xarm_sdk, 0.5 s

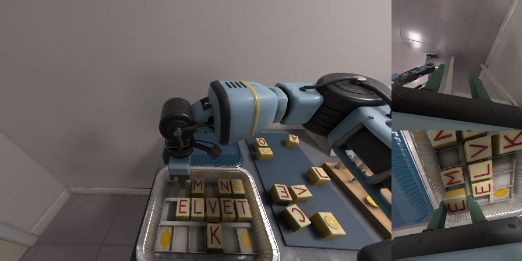R 448 -21 97, 0 -1 -100, -98 20 -1, 41. L 354 382 160, 1 -1 -100, 98 -19 1, 50. Base. Head -10 38. Camera 221 -15 453, 77 -14 -62, -18 -98 0
right.set_servo_cartesian([448.1, -21.1, 97.5, -179.7, -0.4, -101.4])
right.set_gripper_position(319)
left.set_servo_cartesian([353.9, 382.2, 159.9, 179.5, 0.2, 78.9])
left.set_gripper_position(385)
base.move(0.0, 0.0, 0.0)
head.move(-10.5, 38.4)

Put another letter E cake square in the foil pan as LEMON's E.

right.set_servo_cartesian([447.6, -21.7, 85.5, -179.7, -0.3, -101.2])
right.set_gripper_position(309)
left.set_servo_cartesian([353.5, 382.0, 158.8, 179.5, 0.2, 78.9])
